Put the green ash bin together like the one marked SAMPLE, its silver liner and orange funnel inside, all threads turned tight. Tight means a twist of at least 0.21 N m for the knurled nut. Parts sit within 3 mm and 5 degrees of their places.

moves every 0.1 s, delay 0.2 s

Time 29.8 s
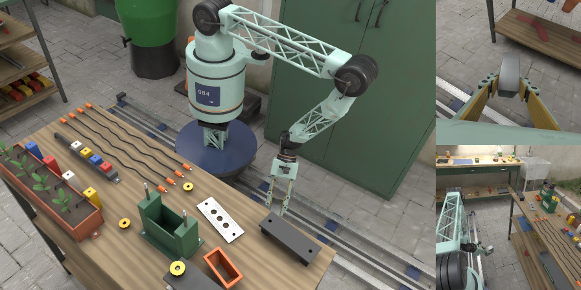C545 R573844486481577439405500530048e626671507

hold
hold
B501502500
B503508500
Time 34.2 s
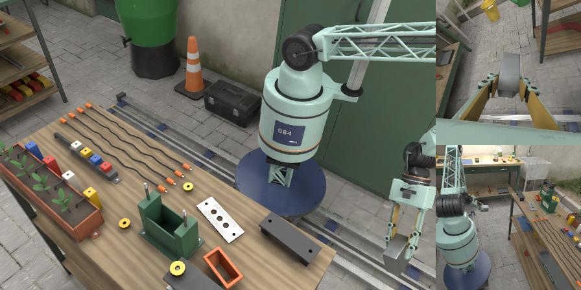C545 R664777399481575436442544568048e697601437

R500448483494514489500
R498448482494513489500
R497448482495513488500
R496448482495513488500
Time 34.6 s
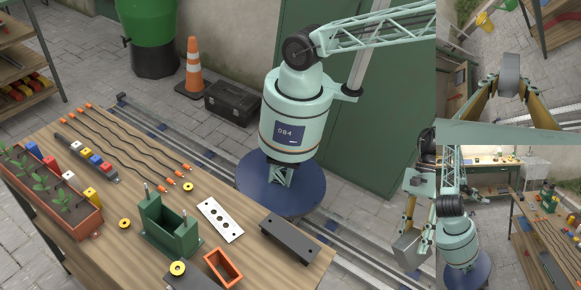C545 R664755391481574435466557575048e685577443

R495449481494514488500
R493449481494513488500
R490449480494513489500
R487450480495513489500
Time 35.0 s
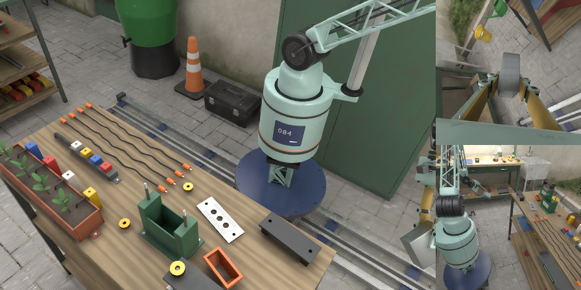C545 R662729382482573434497567574048e665551452

R486451480495513488500
R482452480494513488500
R479454479494513488500
R476456479494513488500
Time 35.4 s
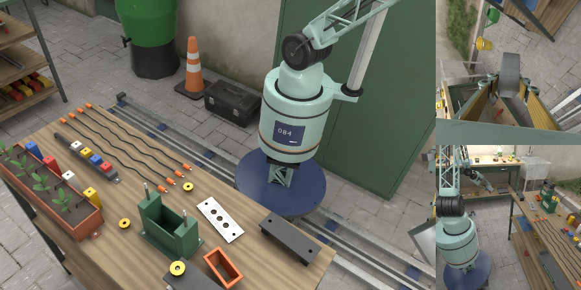C545 R655707373482572433525569568048e648535460

R473458479494513488500
R468460479494513489500
R465463480495513489500
R462466481495513488500
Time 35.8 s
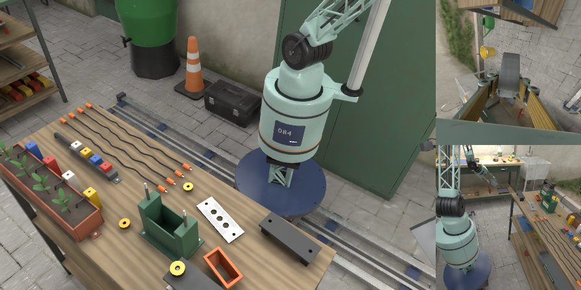C545 R645691365482571432548567557048e635526466

R459468481494514488500
R457472481494513489500
R455475482494513489500
R453478483494513488500
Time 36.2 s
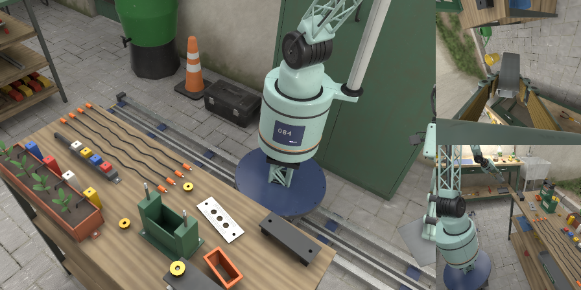C545 R625675356482570431572557539048e615517474

R452480484495513488500
R451483485495513488500
R449487486495514488500
R448490487494514489500
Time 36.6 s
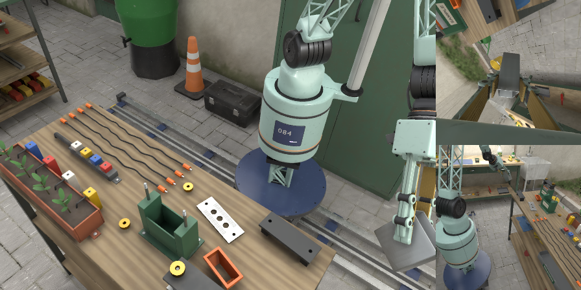C545 R606667349482569429586545522048e605514476

R448493488495513489500
R447497489495513488500
R446501491495513488500
R447505493494513488500
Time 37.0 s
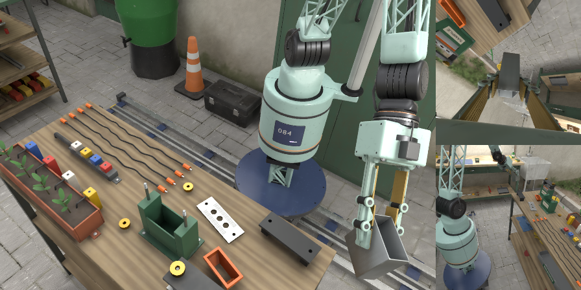C545 R580664343482568428597525499048e591513476

R448511496495512489500
R450518499496511491500
R452524501497509492500
R457528504498507495500
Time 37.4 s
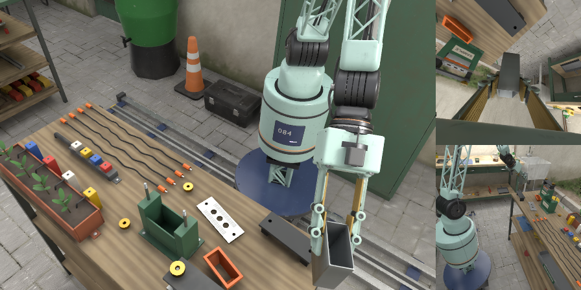C545 R560667341482566427598508483048e582515472

R462530506499504497500
R471527507
R478523506
R487515505500501501500
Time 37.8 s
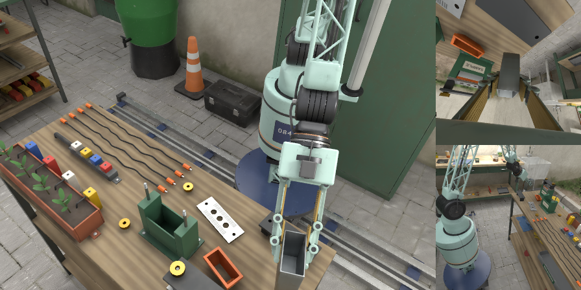C545 R540681343482565426597499476048e568522461

R491509502
hold
R499501500
R501499501
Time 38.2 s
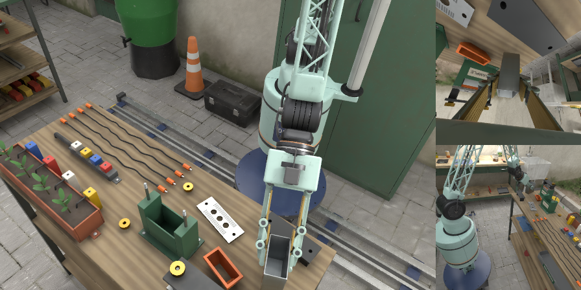C545 R536686344481565426597500475048e565525457

hold
R500501500
R500510500
R500518500
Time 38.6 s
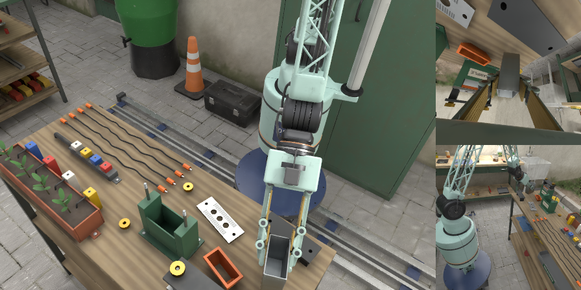C545 R536686344481565427597500475048e565525457

R500519500
R500515501
R500510501
R500507501
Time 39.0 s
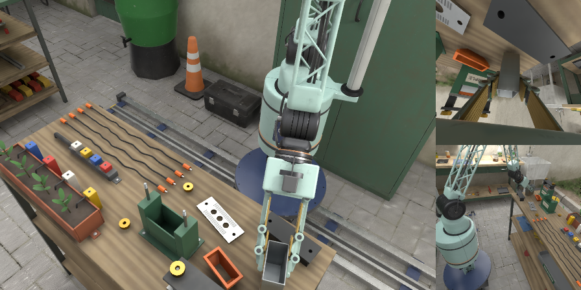C545 R536693344481565426597500475048e564528452

R500504500
hold
R500501500501500500500
hold
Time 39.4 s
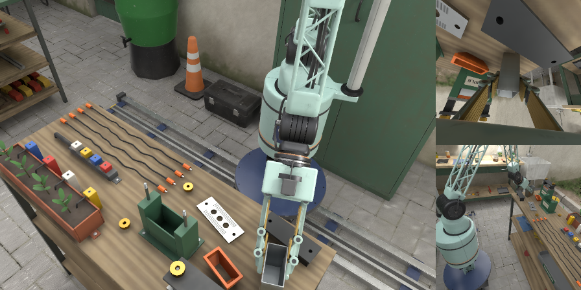C545 R536695344481565426597500475048e563531449

hold
R501501500501500500530
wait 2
R500501500
hold
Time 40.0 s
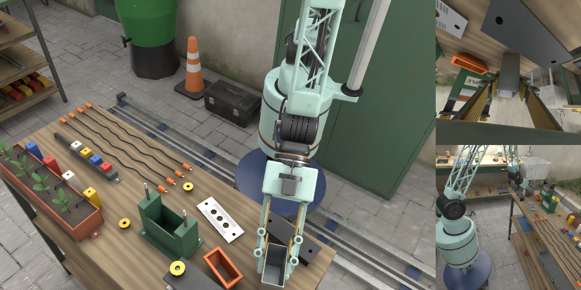C545 R536695345481565426597500475052e563531449

hold
hold
hold
R500499499503500499500
R500497498508500498500
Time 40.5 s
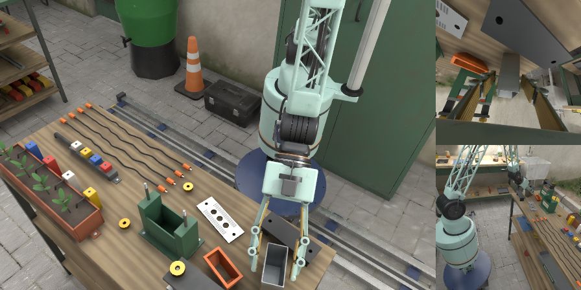C545 R536695344481565427597500475078e563530449

R499494498513500497500
R499493498516500496500
R499491497518500495500
R500491497519500495500
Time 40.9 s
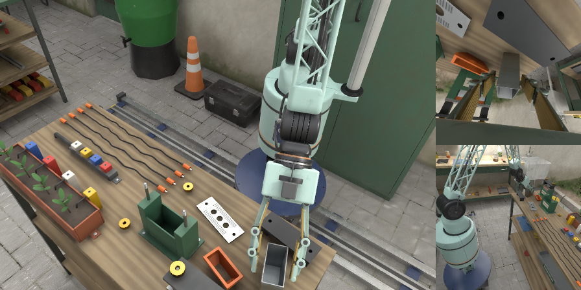C545 R536694344483573434597500475078e564528452

R499492497519500496500
R500492497519500495500
R499492497519500495500
R499492497518500495500
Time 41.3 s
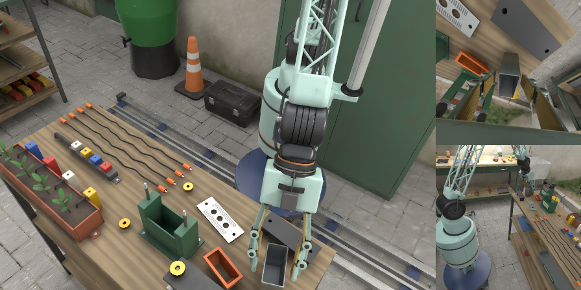C545 R536690342489589457597500475078e565526455

R499493497518500496500
R499494497518500496500
R500496497515500496500
R499497498511500497500
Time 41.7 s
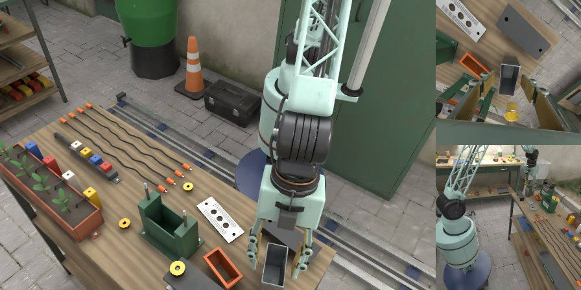C545 R535686341496598483597500475078e563532447

R500499499506500499500
hold
hold
hold
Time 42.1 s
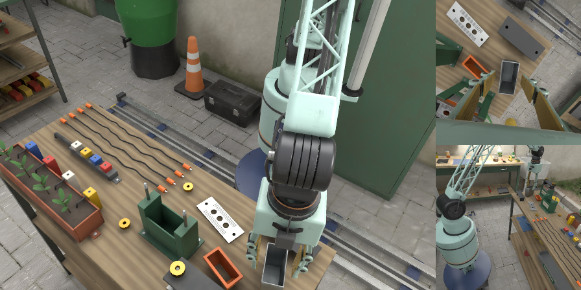C545 R535684340500600501597500475078e560539438

hold
hold
R499500500500500500460
R500500500500500500460
R500500500500500500460
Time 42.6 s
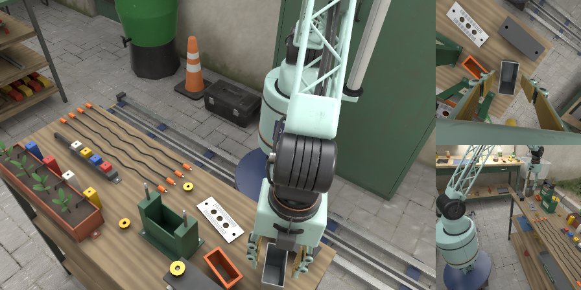C545 R535685340500600500597500475078e560539438

R500500500500500500468
hold
hold
hold
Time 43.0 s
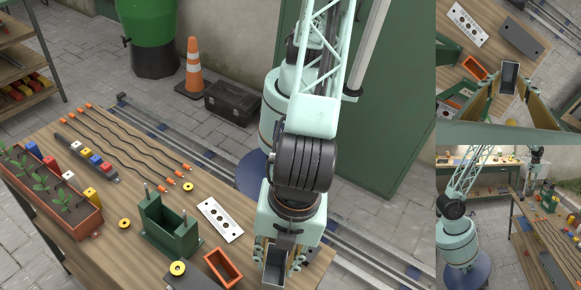C545 R535684340500600500597500475049e560539438

hold
R500487500
R500471500500499500500
R497453502500494500500
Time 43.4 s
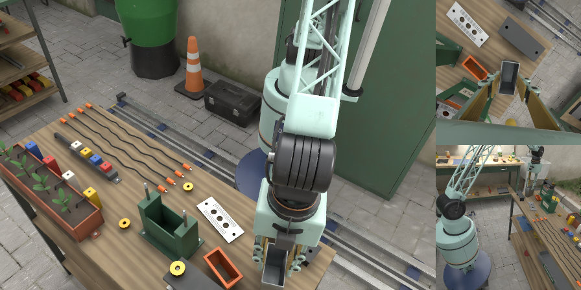C545 R535684340500600500597500475049e560539438

R493443504500488500500
R486439507500483500500
R479441510500479500500
R470447514500477500500
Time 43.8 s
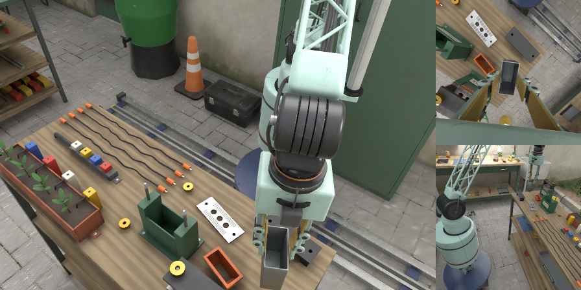C545 R532659342500600500600500492049e561531448

R462452518501476500500
R456460521501476500500
R451468524501476500500
R446475526500477501500
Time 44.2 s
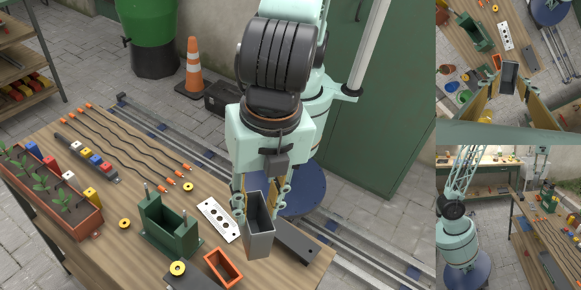C545 R519640348500600499597500524049e558527456

R444481527500477501500
R444487527501477502500
R445493526501478502500
R451497524501481502500
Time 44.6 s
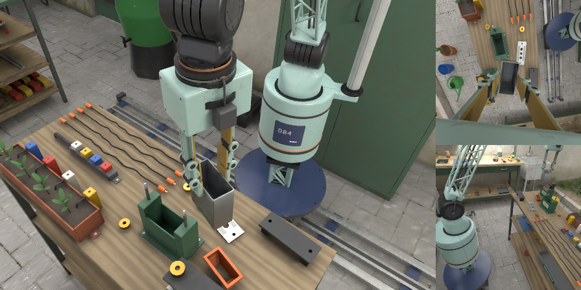C545 R492629362501600499580499561049e546524465

R457500521501485502500
R468506515500491502500
R478514510500496501500
R489526506
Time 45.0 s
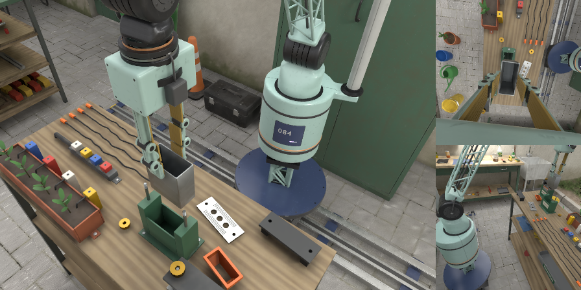C545 R474630371501600499563500577049e538525468

R496536501
R500537500
R501530500501500501500
R501520500
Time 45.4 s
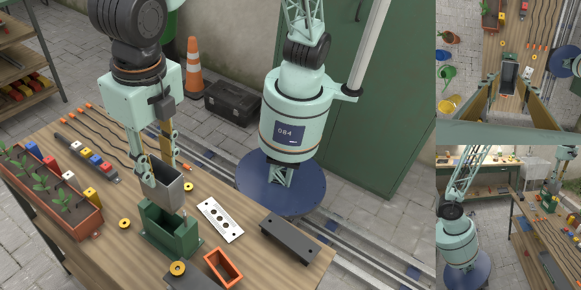C545 R470642372501600500563500578049e535527467

R501511500
R500504500
hold
hold
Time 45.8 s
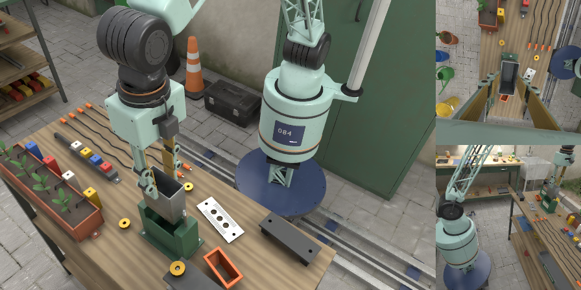C545 R471650373500600500563500578049e534529465

hold
R500507500
R500516500
R500520499
R500518500
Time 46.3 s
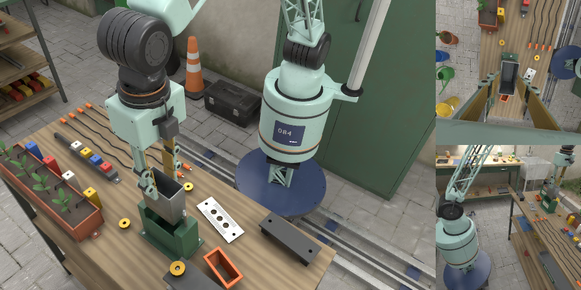C545 R471651373500600500563500578049e534529464

R501517500
R500518500
R500519500
R500522500
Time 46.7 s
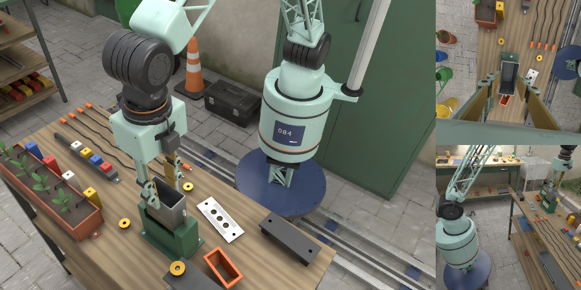C545 R471660372500600500563500578049e533531462

R500527500
R500532500
R500531500
R500525501
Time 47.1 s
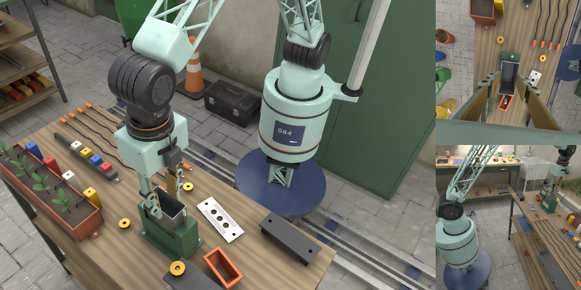C545 R471671372500600500563500578049e531534459

R500516501
R500510500
R501503500
hold
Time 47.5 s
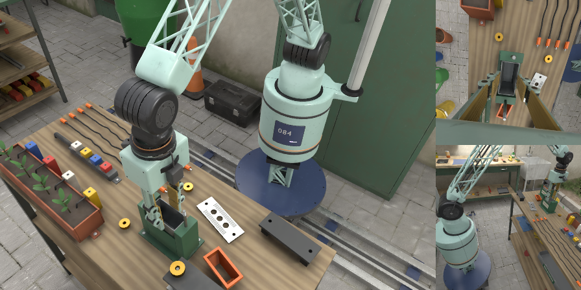C545 R470682372500600500563500578049e528537456

R500501500
hold
R500502500500500500521
hold
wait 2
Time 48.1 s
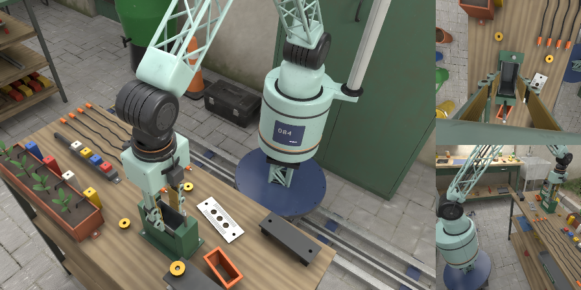C545 R471683372500600500563500578050e528537455

hold
hold
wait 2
R500488500
R500476500
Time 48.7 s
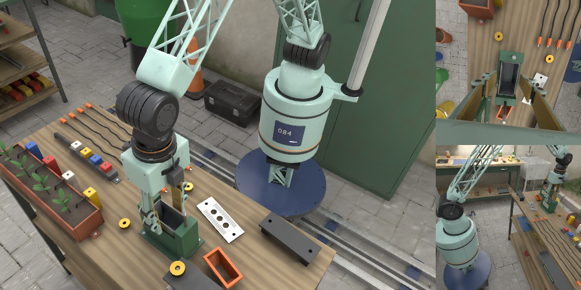C545 R471684372500600500563500578070e528537455

R501469500
R501472499
R507477495
R516482489500502500500
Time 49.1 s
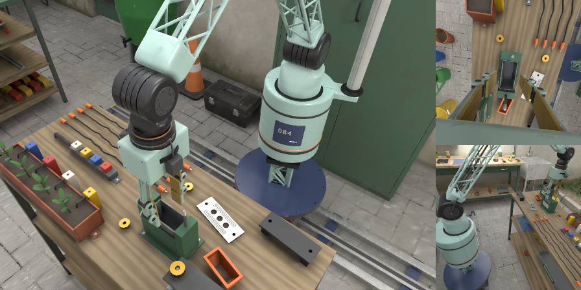C545 R471673372500600500563500578070e530534458

R529492479500505500500
R539498472500508500500
R545505467501509500500
R547512467500509499500
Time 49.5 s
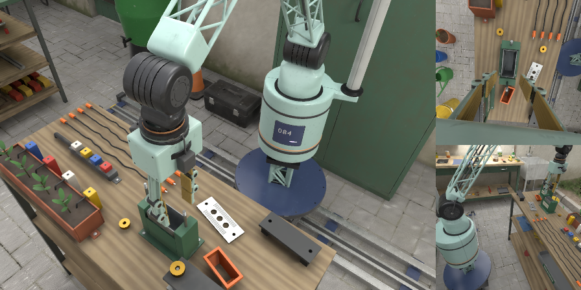C545 R480667366500600500567501574070e535532458

R542521471499509499500
R535528476499508499500
R525535482499507499500
R516538488499505499500
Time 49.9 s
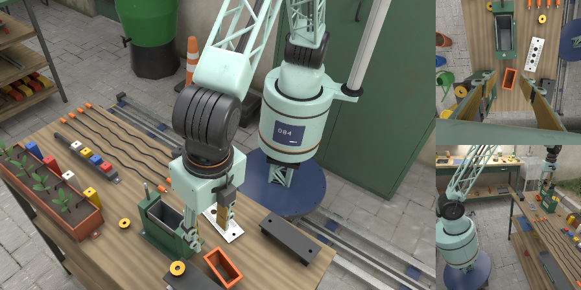C545 R499673352499600501577500564070e543536449

R508533495499503499500
R502527499
R500518500
R500511500
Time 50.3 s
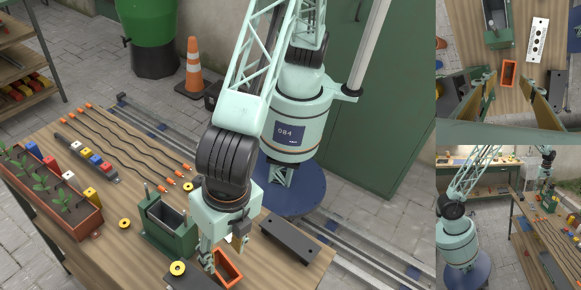C545 R505690347499600501581500559070e545543439

R500505500
hold
hold
hold
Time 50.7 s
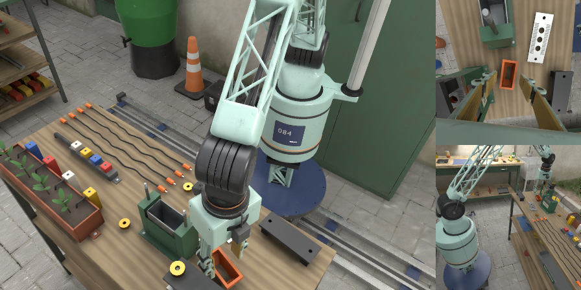C545 R506693347500600501581500559070e544544438

R500509500
R500518500
R499519500
R500511501
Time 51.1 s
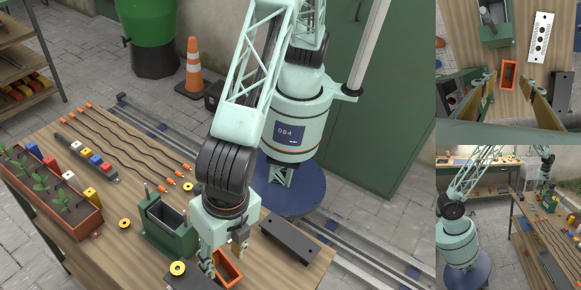C545 R506695347500600500581500559070e544544438

R500505500
hold
R500500500
hold
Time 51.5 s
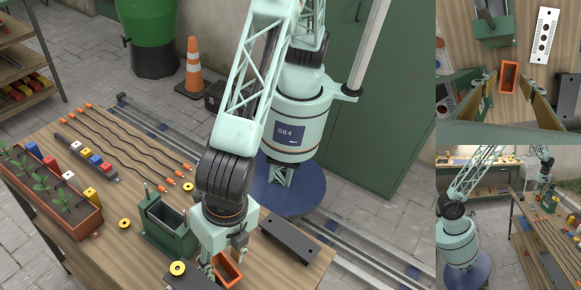C545 R505700347500600500581500559070e543546436

R500500500500500500466
hold
hold
hold
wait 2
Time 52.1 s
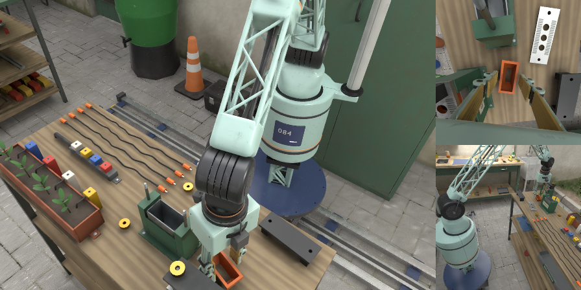C545 R505700347500600500581500559058e543546436

hold
hold
R500487500
R500472500500499500500
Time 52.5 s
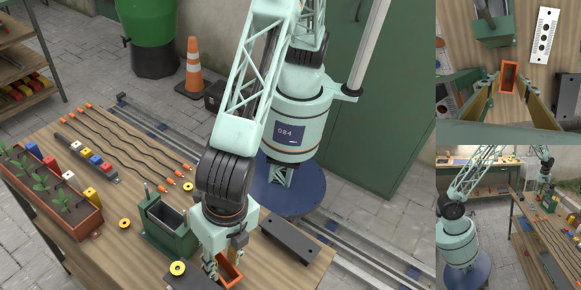C545 R505700347500600500581500559049e543546436

R500454501500496500500
R500445500500492500500
R500438500501489500500
R498438501501488500500
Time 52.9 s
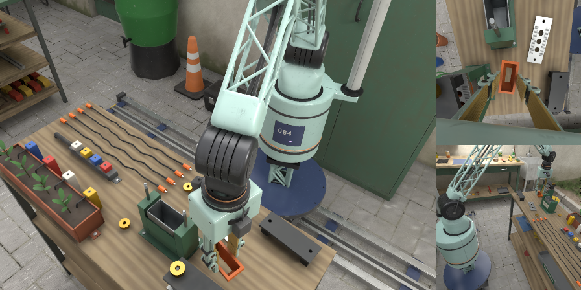C545 R505685347500600500578501562049e545542440

R492441505501489499500
R484445511501490499500
R473455519500493499500
R464465526500497500500
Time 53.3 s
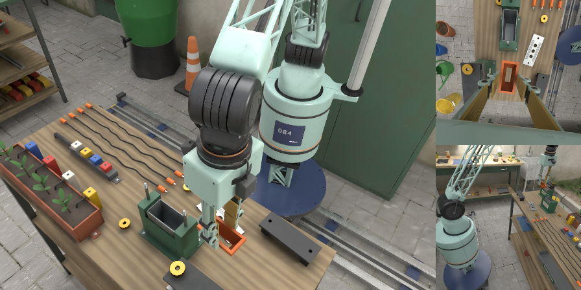C545 R503658349499600499566501575049e548533450

R456477531501499500500
R453487532
R455496531
R462502527
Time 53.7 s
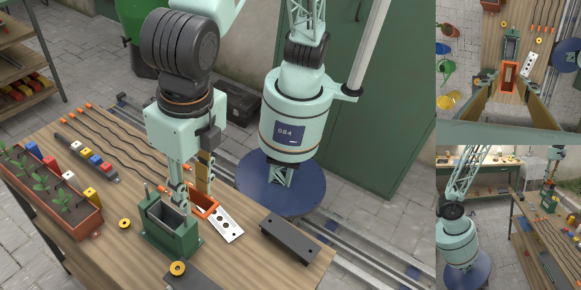C545 R487645361501600499562501578049e543528460

R472510519
R482517512
R492528506
R498536502
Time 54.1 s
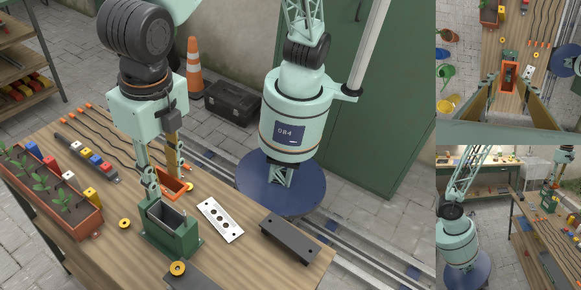C545 R471648372501600500562500578049e535528465

R500536500
R500530500
R501521500
R501512499
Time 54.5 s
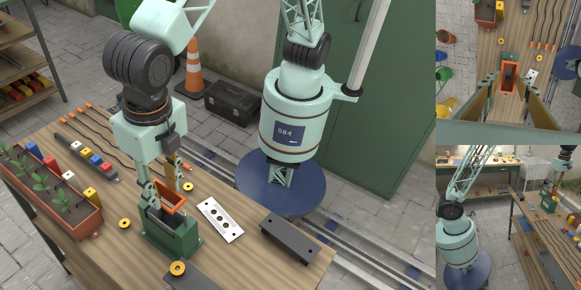C545 R471663373500600501562499578049e532531461

R500505500
hold
hold
hold
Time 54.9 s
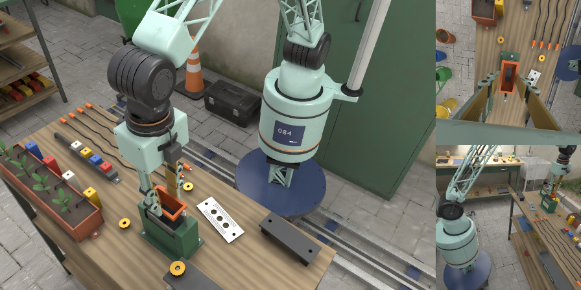C545 R471666372500600500562500578049e532532461

R500508500
R500516500
R500520500
R501517500
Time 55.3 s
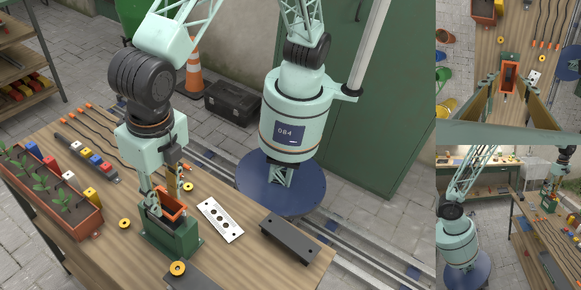C545 R471668372500600500562500578049e531532460

R501515500
R500512500
R499509500
R500507500
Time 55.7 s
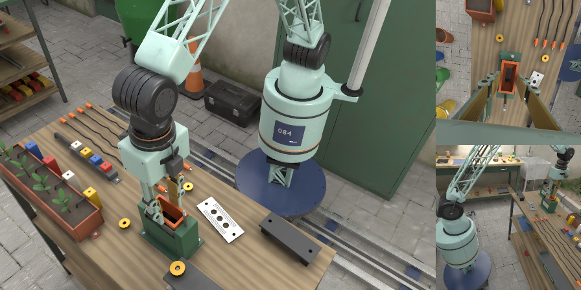C545 R471676372500600500562500578049e530535458

hold
hold
R500501500
hold
R500501500500500500521
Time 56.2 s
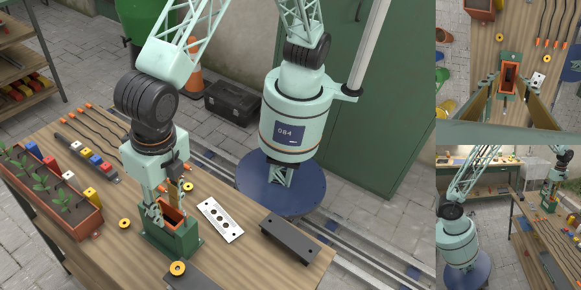C545 R471678372500600500562500578049e529536457

hold
hold
hold
hold
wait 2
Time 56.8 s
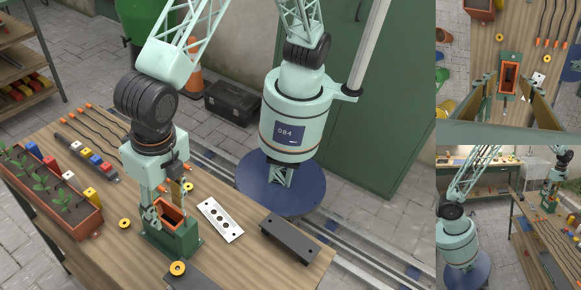C545 R471679372500600500562500578070e529536457

hold
R500489500500500500506
R501479500
R504476502500503500500
R509481504500508500500
